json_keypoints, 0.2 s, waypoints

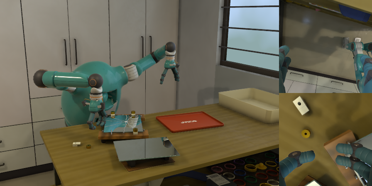R 562 -305 87, 0 -1 -100, -46 89 -1, 34, tips 0 -26 130, 12 25 131, -12 25 130. L 270 450 171, -1 0 -100, 0 -100 0, 126, tips 0 75 145, 12 -74 147, -12 -74 147. Base. Camera 1816 -1011 640, -76 59 -26, 61 79 0
{"right": {"points": [561.5, -304.1, 207.2, 574.3, -329.0, 87.5, 549.5, -281.4, 87.0], "thumb": [0.0, -26.0, 129.6], "index": [11.5, 24.9, 130.6], "middle": [-11.5, 24.5, 130.4]}, "left": {"points": [270.8, 449.6, 290.6, 269.8, 376.9, 170.4, 269.8, 523.0, 170.8], "thumb": [0.0, 75.1, 145.4], "index": [11.5, -74.0, 146.6], "middle": [-11.5, -74.0, 146.6]}, "base": [0.0, 0.0, 0.000]}

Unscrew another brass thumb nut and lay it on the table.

{"right": {"points": [577.4, -276.2, 207.2, 587.1, -302.8, 87.5, 570.1, -251.6, 86.9], "thumb": [0.0, -25.9, 129.0], "index": [11.5, 25.5, 130.5], "middle": [-11.5, 24.7, 130.4]}, "left": {"points": [270.5, 449.4, 290.8, 269.6, 376.6, 170.6, 269.6, 522.7, 170.9]}}
